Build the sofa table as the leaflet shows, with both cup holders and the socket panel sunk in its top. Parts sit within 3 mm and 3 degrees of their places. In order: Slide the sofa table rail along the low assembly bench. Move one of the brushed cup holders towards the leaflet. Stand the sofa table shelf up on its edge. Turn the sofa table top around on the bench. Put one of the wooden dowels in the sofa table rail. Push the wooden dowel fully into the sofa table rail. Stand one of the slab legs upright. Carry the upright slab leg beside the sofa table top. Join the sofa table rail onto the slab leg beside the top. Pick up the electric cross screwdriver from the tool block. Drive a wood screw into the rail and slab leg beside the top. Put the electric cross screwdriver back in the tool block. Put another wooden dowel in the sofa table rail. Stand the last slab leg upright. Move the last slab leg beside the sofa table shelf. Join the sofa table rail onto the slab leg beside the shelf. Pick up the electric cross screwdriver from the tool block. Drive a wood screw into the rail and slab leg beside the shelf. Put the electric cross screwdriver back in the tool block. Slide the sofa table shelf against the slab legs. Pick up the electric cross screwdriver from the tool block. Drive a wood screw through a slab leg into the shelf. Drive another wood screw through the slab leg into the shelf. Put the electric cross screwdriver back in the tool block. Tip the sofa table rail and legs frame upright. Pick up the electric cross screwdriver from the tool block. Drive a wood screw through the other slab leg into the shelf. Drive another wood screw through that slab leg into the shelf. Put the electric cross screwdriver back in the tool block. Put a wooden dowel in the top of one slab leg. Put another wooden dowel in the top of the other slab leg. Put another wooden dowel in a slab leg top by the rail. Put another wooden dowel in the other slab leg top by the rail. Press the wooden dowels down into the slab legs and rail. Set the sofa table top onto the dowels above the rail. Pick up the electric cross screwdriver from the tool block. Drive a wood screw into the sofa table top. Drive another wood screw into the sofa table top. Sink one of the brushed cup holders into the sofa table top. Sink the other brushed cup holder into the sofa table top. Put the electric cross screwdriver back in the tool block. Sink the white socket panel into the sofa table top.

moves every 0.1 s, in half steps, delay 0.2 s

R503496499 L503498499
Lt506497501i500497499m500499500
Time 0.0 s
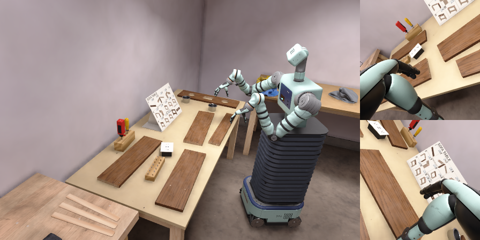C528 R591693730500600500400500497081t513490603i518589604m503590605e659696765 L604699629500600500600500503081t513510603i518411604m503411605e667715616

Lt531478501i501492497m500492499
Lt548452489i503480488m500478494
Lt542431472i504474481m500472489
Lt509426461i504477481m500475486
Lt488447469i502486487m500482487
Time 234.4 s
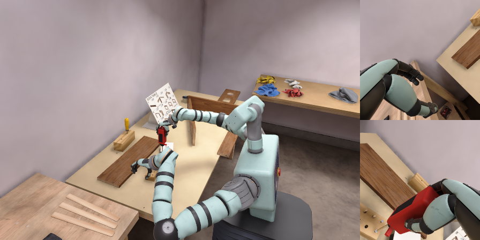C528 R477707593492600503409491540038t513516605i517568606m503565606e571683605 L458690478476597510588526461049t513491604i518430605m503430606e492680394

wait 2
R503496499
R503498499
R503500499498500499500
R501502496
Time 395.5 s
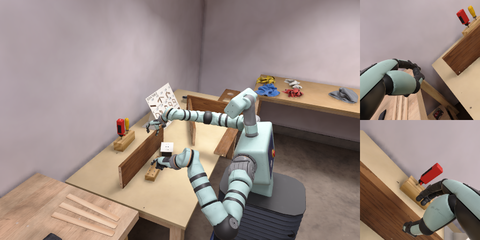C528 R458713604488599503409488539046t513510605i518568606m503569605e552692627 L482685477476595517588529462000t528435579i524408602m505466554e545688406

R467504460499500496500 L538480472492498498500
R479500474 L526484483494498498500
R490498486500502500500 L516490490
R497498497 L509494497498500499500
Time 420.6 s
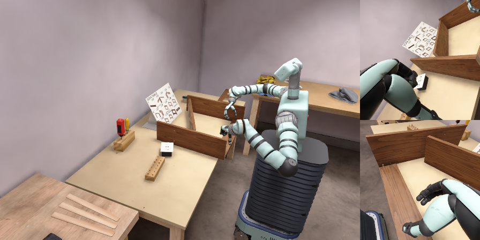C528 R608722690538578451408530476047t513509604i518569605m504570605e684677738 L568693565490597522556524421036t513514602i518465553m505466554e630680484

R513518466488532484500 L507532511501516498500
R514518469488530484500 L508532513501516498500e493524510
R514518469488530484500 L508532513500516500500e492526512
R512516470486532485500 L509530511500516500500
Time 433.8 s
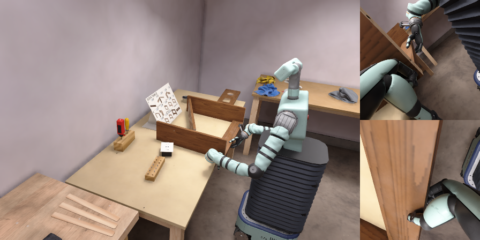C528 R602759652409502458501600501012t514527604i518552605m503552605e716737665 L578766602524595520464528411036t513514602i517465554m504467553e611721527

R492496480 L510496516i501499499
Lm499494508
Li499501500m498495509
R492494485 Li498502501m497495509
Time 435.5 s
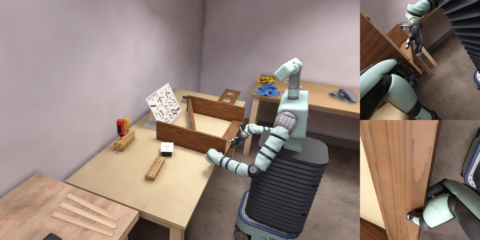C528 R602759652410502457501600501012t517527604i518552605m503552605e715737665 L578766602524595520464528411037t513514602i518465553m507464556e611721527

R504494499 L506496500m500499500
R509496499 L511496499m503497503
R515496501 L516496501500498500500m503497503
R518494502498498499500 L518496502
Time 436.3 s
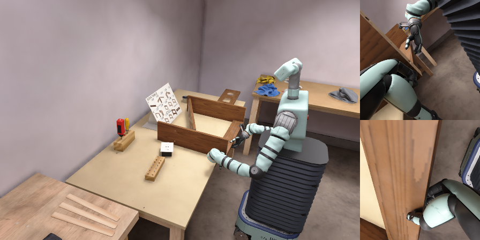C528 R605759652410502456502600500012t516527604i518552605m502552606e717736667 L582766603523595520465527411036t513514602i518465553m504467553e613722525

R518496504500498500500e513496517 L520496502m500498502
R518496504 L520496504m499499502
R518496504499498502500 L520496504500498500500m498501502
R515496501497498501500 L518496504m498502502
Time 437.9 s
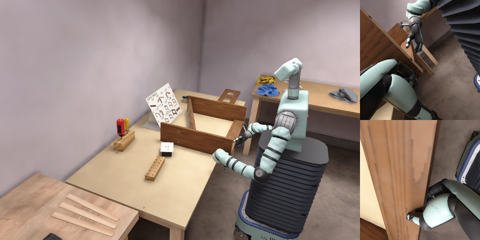C528 R611759653411502454502600501012t516527604i518552605m502552606e723735669 L588766602522595521468527409036t513514602i518465553m505466553e619723522

hold
Rt503534483i499477489
Rt501517494i499489496m501492497
Rt500500499i501500500m500499500
Rt500499500i501501500m500501500
Rt500499500i500501500m500501500
Rt500498500i500501500m500502500
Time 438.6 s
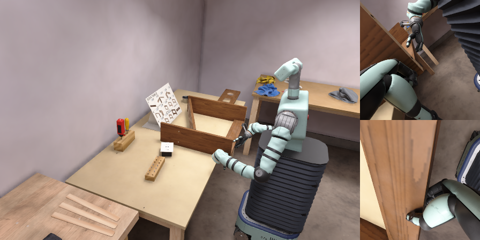C528 R611759653411502454501600500015t517525604i518553605m502553606e723735669 L587766602522595521469527409036t513514602i518465553m504466554e618723522

Rt500497500i500502500m500503500
Rt498492500i500509500m500509499
Rt497488501i500515500m501513499
Rt497488500m501512499
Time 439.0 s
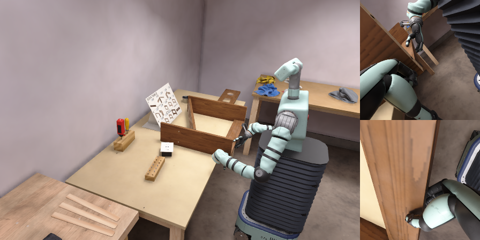C528 R611759653411501454501600500021t516523604i518556605m502556606e723735669 L587766602522595521469527409036t513514602i518465553m504466554e618723522

Ri500507500
hold
Rt499498500
hold
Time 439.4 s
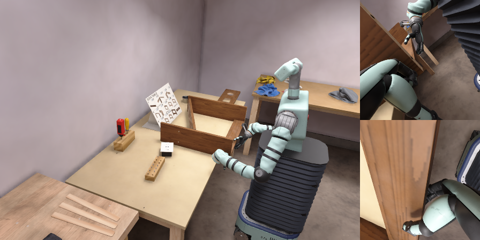C528 R611759653411501454502600500047t514510604i518570606m503569605e723735669 L587766602522595521469527409036t513514602i518465553m504466554e618723522

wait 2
R511496497 L499496491
R523496495 L495494484
R532492493 L495486477
R537486491499502502500 L493476468e502488480
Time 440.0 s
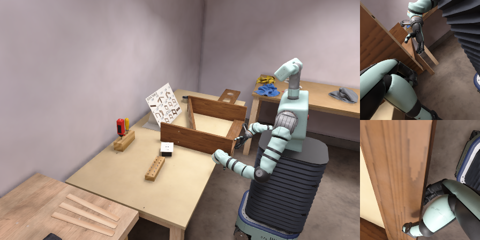C528 R612759653411502454502600500048t513509604i518570606m503570605e724735668 L587766601522595521469527409036t513514602i518465553m504466554e618722521

R539478490 L492460460
R537472491 L493444456
R528464492498500499500e522492478 L497430457
R516460495e512496476 L498420460
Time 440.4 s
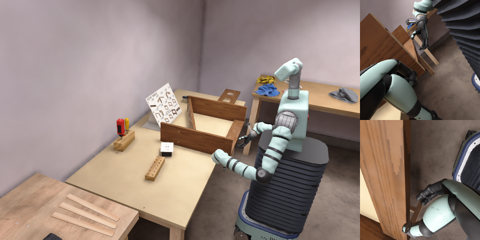C528 R620755651411501455501600500048t513509604i518570606m503570605e732732666 L585759593522595521469527409036t513514602i518465553m504466554e618719516

R509462497 L500426466
R506468500 L502438473
R504476499 L504456482
R503484499 L504470489
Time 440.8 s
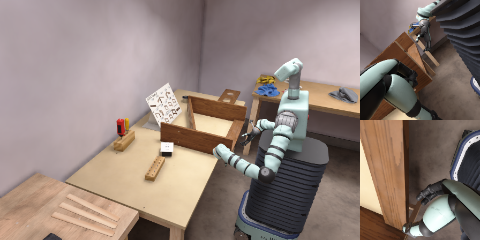C528 R623748650411501455502600499048t513509604i518570606m503570605e735730662 L584744584522595521469527409036t513514602i518465553m504466554e617710506

R502492501 L502484494
R502496501
hold
hold
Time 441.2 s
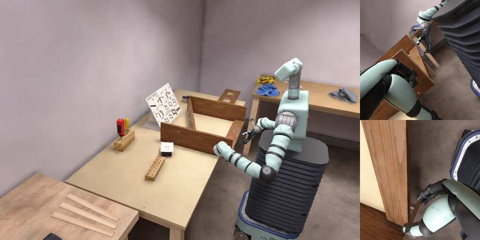C528 R624745650411501455502600499048t513509604i518570606m503570605e735730662 L584739582522595521469527409036t513514602i518465553m504466554e616705503

R501496504504498501500 L501494503500498500500
R498494506508496502500 L499492504500494500500
R494490511511492504500 L494488504499492502500
R491488516515488505500e482508515 L491484508499490502500
R488486519521484507500e476510509 L490480511499486502500
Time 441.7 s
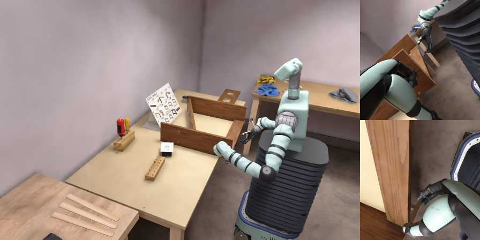C528 R623745650412502453501600502048t513509604i518570606m503570605e735731663 L584738583522595521471527408036t513514602i518465553m504466554e617705502

R485484520527482507500e473510525 L488478511499482502500
R484482522529480507500e471508543 L486476512499482502500
R484480524529480507500 L485476514499482502500
R483480526529480507500 L486476512499482502500
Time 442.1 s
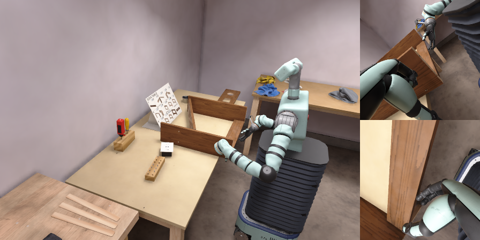C528 R620742654418506444495598518048t513509604i518570606m503570605e730733667 L581735584518596523480526406036t513514602i518465553m504466554e616704502

R483480526527480507500 L486476512499480502500
R483478526527480507500 L486476512499480502500e497502503
R484478524529480507500 L486476512499482502500
R483478526531482508500 L485474514499482502500
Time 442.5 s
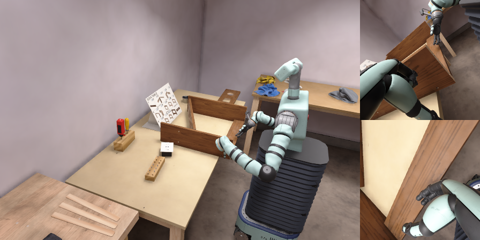C528 R616739659427516434486591538048t513509604i518570606m503570605e723733679 L577730587514596524494525403036t513514602i518465553m504466554e615703502

R483476526529482507500 L485474514499480502500
R483476526530480505500 L486474512499480502500
R485476527530480505500 L484476512499480502500
R485476527530482505500 L483476513499480504500
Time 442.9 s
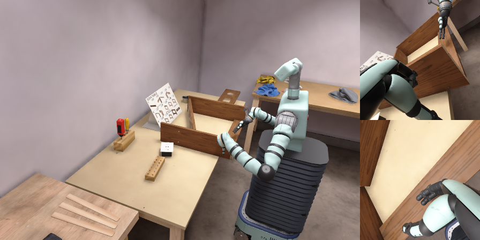C528 R613735665436529429474579555048t513509604i518570606m503570605e715732690 L573725590509596525508525403036t513514602i518465553m504466554e614703502

R483474526530482505500 L485474514499480504500
R483472526530480505500 L486474512499480502500
R483472528530482505500 L486474512499480502500
R483472528530482504500 L485474514499480502500
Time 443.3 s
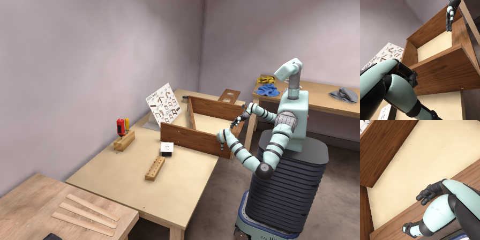C528 R609730671446543428462564567048t513509604i518570606m503570605e708728701 L569720593504597525522524405036t513514602i518465553m504466554e611700502

R485470527530482504500 L485474514499480502500e486500512
R484470529530482504500 L483474513501480504500e483500513
R484470529530482504500 L483474513499480504500e479496512
R484468529530482504500 L483474513499480502500
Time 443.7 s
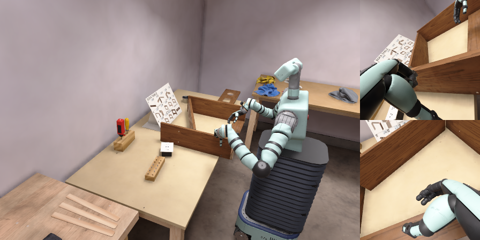C528 R605725677454559433450545574048t513509604i518570606m503570605e700723710 L565715596499597525537523410036t513514602i518465553m504466554e608699504

R484466529531484502500 L483472513499480502500
R484466529533484502500 L485474514499478502500
R484464529533482502500 L485474514499478504500
R486464529531484502500 L483472513499480504500
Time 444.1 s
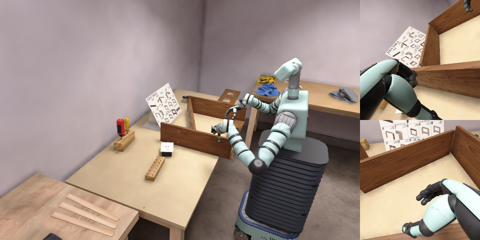C528 R601719684462573443439526575048t513509604i518570606m503570605e693716718 L560709599494597523550523417036t513514602i518465553m504466554e603697507

R486462531531484502500 L482472515499480502500
R486460531532484500500 L482472515499478502500
R486460529532486500500 L482472515499478504500
R488460530534486500500 L482472515499478504500
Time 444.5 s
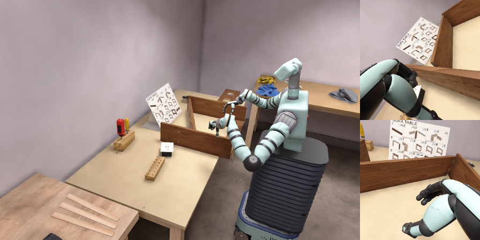C528 R598712691468585458429507570048t513509604i518570606m503570605e687707725 L556704603488597521563523426036t513514602i518465553m504466554e597694511

R488458530534484500500 L483472513499478502500
R488458530532486498500 L483472513499478502500
R490456530532486498500 L481470515499478504500
R491454529532486498500 L481470515499478504500
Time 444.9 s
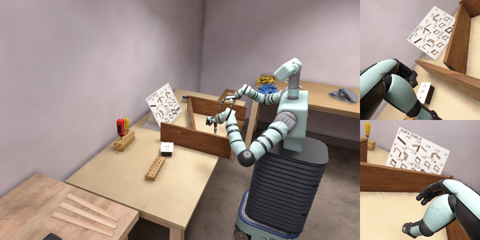C528 R594704699472593478421491561048t513509604i518570606m503570605e682699729 L551699606483597517574524437036t513514602i518465553m504466554e590691517

R491456529532488498500 L482472515499478502500
R492462525528490498500e484478505 L486476512499480502500
R496468520521492499500e487486502 L489480509499484502500
R498476512515494499500 L494484506499490502500
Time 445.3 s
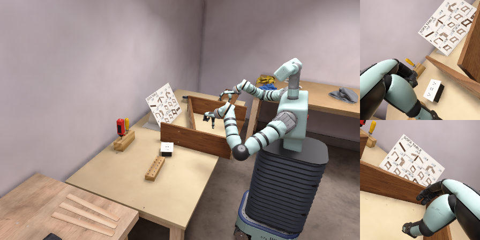C528 R592695706476597499415479549048t513509604i518570606m503570605e678690732 L546693609479597513584525451036t513514602i518465553m504466554e584687525

R499484508511498499500 L496488505499494502500
R501490503506500500500
hold
hold
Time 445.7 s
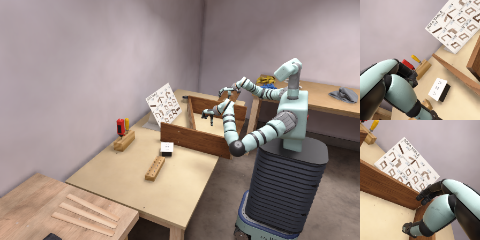C528 R591690710477597510413475542048t513509604i518570606m503570605e677687733 L543690611477597511587526459036t513514602i518465553m504466554e581685529

hold
Li500502503
Lt500499501i499505522m500502511
Lt500498501i500489544m500492534
Lt500497501i501456547m499465548
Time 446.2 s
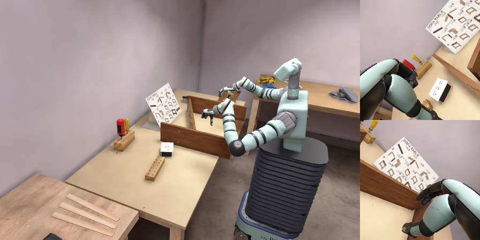C528 R591690710477597511413474541048t513509604i518570606m503570605e676687733 L543690611477597511587526459035t513514602i517466556m504466554e581685529

Li501442527m499445538
Lm499452517
Li500481497m500475502
Lm500490499
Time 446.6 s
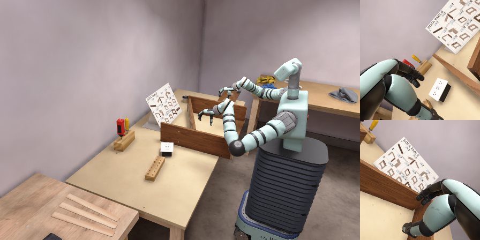C528 R591690710477597511413474541048t513509604i518570606m503570605e676687733 L543690611477597511587526459074t513511603i518421607m504427606e581685529

hold
Lm500498500
B501503496
B502509487
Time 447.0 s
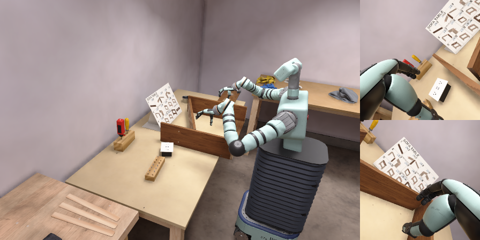C528 R591690710477597511413474541048t513509604i518570606m503570605e676687733 L543690611477597511587526459081t513511603i518411604m504410605e581685529

R499498497 B505517476
B508526465
B510533455
B512539446
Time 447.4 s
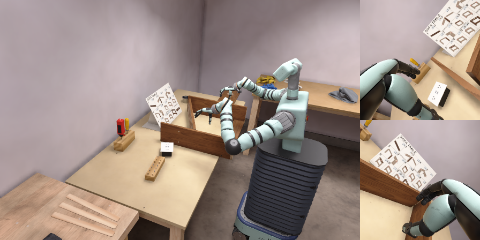C528 R593690712477597512415474545048t513509604i518570606m503570605e679687730 L542689615477597511585526455081t513511603i518411604m504410605e575685531

B514544438
B515548432
B516551428
B517554425
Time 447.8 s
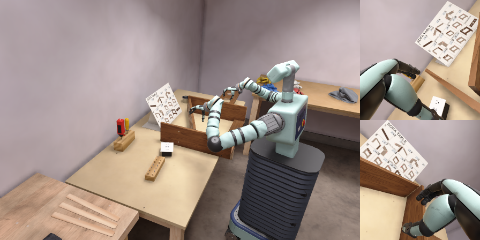C528 R600690713480597516425474560048t513509604i518570606m503570605e687687718 L531690627480597516575526440081t513511603i518411604m504410605e552685538

B518554425
B518553426
B517551429
B515548433
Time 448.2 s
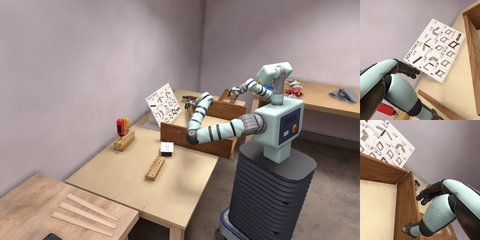C528 R609690713484597521440474576048t513509604i518570606m503570605e696687698 L523690645484597520560526424081t513511603i518411604m504410605e523685554

B513543440
B512537448
B510531457
B507524467
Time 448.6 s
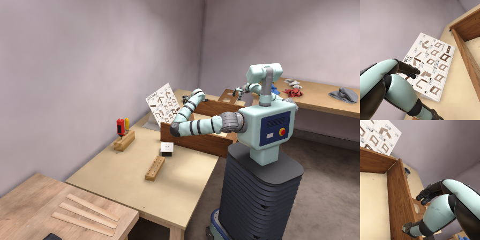C528 R617690711489597523457474586048t513509604i518570606m503570605e699687679 L519690662488597523543526414081t513511603i518411604m504410605e500685573

B504516478
B502508490
hold
hold
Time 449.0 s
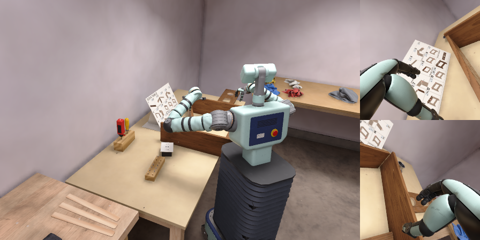C528 R620690711491597524465474590048t513509604i518570606m503570605e700687669 L518690671491597524535526410081t513511603i518411604m504410605e490685585

hold
hold
hold
hold
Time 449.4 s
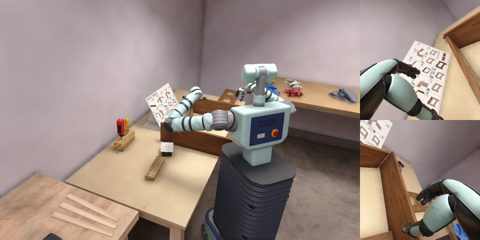C528 R621690711491597524465474590048t513509604i518570606m503570605e699687668 L519690671490597524535526410081t513511603i518411604m504410605e490685586

hold
hold
L491498495500498500500t500492502i500504501m500504500
L478498491500494500500i500505501m500505500
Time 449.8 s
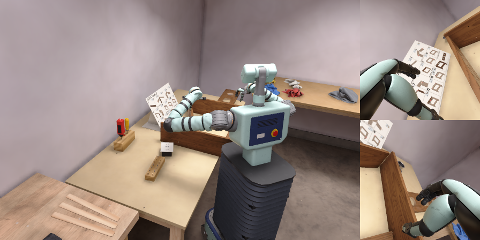C528 R621690711491597524465474590048t513509604i518570606m503570605e699687668 L519690671490597524535526410081t513511603i518411604m504410605e490685585

L461498485500490500500i500506501m500505500
L443500482499488497500m500505500
L426504476499484497500t500491501i500505501m500503500
L412502472498480499500t500499500i500501500
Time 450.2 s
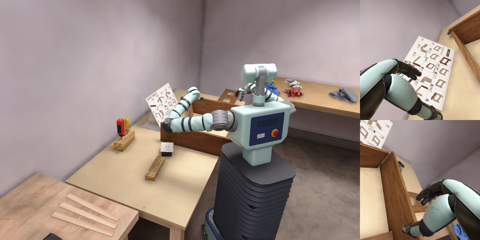C528 R621690711491597524465474590048t513509604i518570606m503570605e699687668 L512690668489597523540525412075t513504605i518417606m504415605e488685582

L407502468498478499500t500493501i500505501m500503500
L405504469499478497500t501483500i499511500m500507500
L403504469498478499500t500504499i500498499m499500500e495496463
L403502469498476499500m500498500
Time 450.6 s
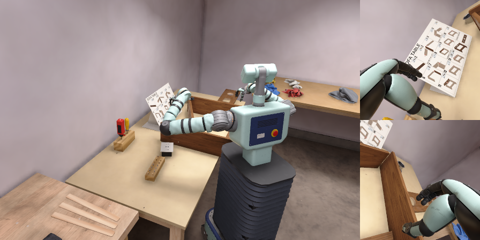C528 R621690711491597524465474590048t513509604i518570606m503570605e699687668 L492692662488597520553523419064t513498606i518422606m504419605e485682571

L405504469498476499500
L405504469498478499500t500505499
L403502469498478499500
L403502469498476499500
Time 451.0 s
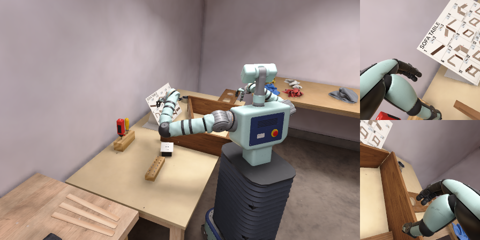C528 R621690711491597524465474590048t513509604i518570606m503570605e699687668 L470693656487598516567521429071t513502605i518419605m504419605e484680562

L405504469498476499500
L405502469498478499500
L405502469498478499500
L405504469498476499500
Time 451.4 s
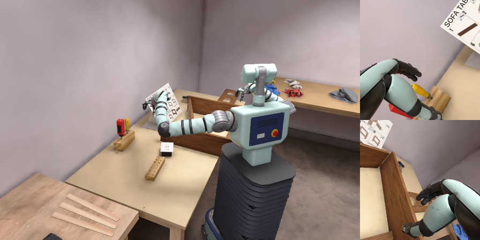C528 R621690711491597524465474590048t513509604i518570606m503570605e699687668 L448695649486598512579518441072t513503604i518419605m504419605e483678559

L405504469498476499500
L406502472498478499500
L408502472497478501500
L412502474497478501500
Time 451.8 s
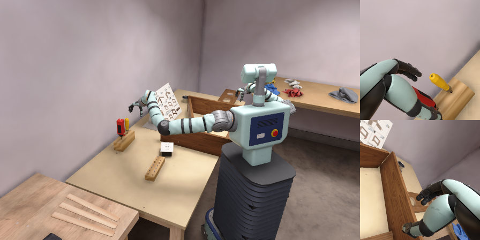C528 R621690710491597524465474590048t513509604i518570606m503570605e699687668 L426696642487599508588515456072t513503604i518419605m504419605e483677562

L424502475498482499500
L441500481497486501500
L458498486499490502500
L475496492499492502500
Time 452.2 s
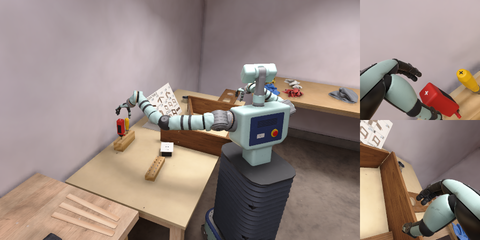C528 R621690711491597524465474590048t513509604i518570606m503570605e699687668 L406698636488599505594513469072t513503604i518419605m504419605e483674572

L490494497
hold
hold
hold
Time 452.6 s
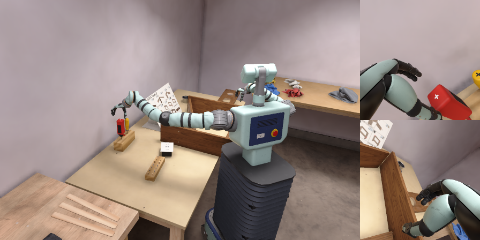C528 R621690711491597524465474590048t513509604i518570606m503570605e699687668 L401698635487599504595513473072t513503604i518419605m504419605e484670578

hold
L506496500
hold
hold
hold
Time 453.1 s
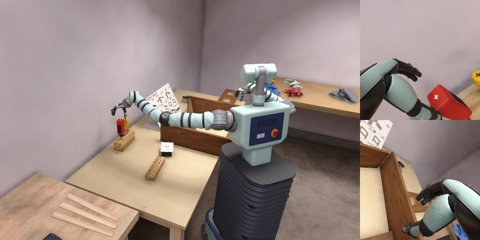C528 R621690711491597524465474590048t513509604i518570606m503570605e699687668 L401698635487599504595514473072t513503604i518419605m504419605e484671578

L505504497
L504514499
L504526499499498502500
L506536500499496502500
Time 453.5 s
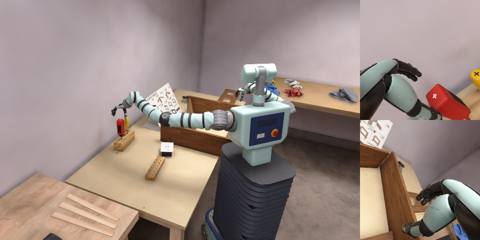C528 R621690710491597524465474590048t513509604i518570606m503570605e699687668 L402699635487599503595514473072t513503604i518419605m504419605e484671578

L506540500499496502500
L504540499
L504538499499498502500
L504532499
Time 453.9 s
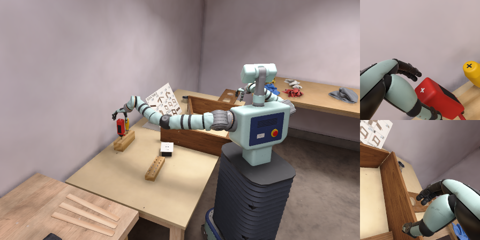C528 R621690711491597524465474590048t513509604i518570606m503570605e699687668 L402708635485599503596515475072t513503604i518419605m504419605e485675577

L503524499
L503520497
L505514497
L504506499
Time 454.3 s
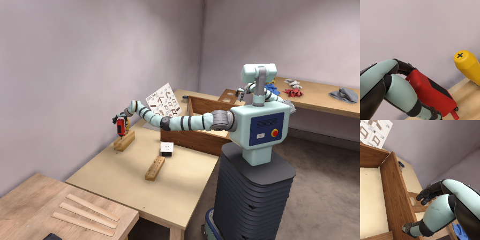C528 R621690711491597524465474590048t513509604i518570606m503570605e699687668 L402715635485599502596515476072t513503604i518419605m504419605e485679578

L503500499
hold
hold
Lt500497500i500503500m500503500
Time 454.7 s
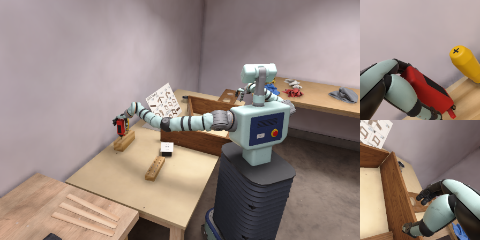C528 R621690711491597524465474590048t513509604i518570606m503570605e699687668 L402718635485599502596515476072t513503604i518419605m504419605e486680578

Lt500494500i500506500m500505500
Lm500505500
Lt500495500i500506500m500505500
Lt500495500i500506500m500505500
Lt500495500i500501500m500505500
